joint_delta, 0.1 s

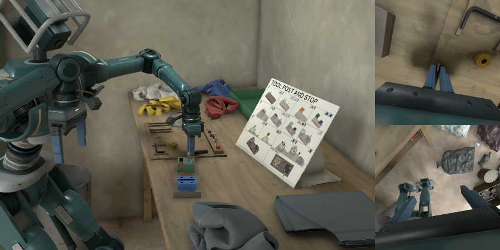R joints 134 82 -101 128 -64 111 -130, 290 -331 1059, 0 0 -100, 0 -100 0, 110. L joints 96 60 -112 104 -91 73 -108, 441 306 823, 0 0 -100, -47 88 0, 11. Torso joints 332. Base. Camera 857 -1369 1519, -24 92 -32, 97 25 0

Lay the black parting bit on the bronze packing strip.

L511504507505507515499489 B500500500
